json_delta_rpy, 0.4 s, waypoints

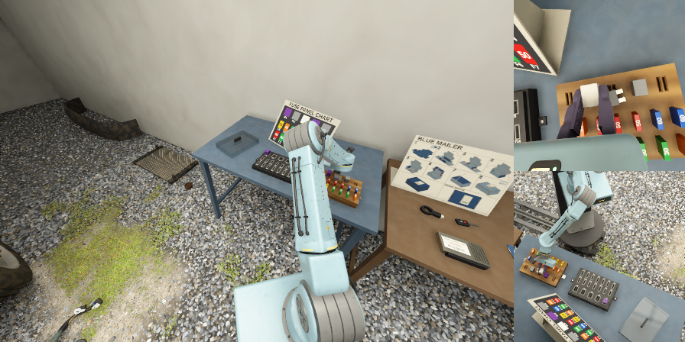R 599 -389 107, 52 -46 -72, -67 -75 0, 20. Base. Head -12 43. Camera 21 168 713, 72 -15 -68, -20 -98 0

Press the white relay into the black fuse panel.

{"arm": {"position": {"x": 103.4, "y": 115.9, "z": 0.0}, "rotation": {"roll": 0.0, "pitch": -0.1, "yaw": 0.0}, "grip": 0.00}, "base": {"forward": -0.1, "left": -0.1, "turn_left": 0.0}, "head": {"pan": 0.2, "tilt": 0.0}}
